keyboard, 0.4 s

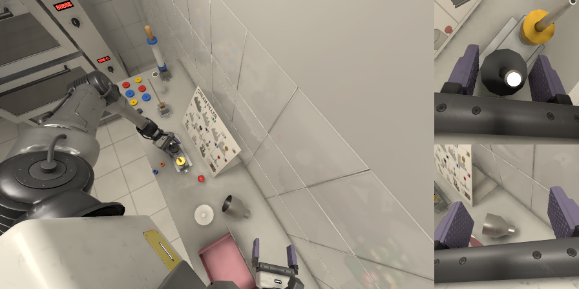R 174 616 -102, 16 35 92, 98 0 -18, 94. L -234 883 325, 59 73 -33, -49 0 -87, 63. Base. Head 45 69. Camera 1010, 0 93 36, 100 0 0

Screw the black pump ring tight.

L> w1 q15
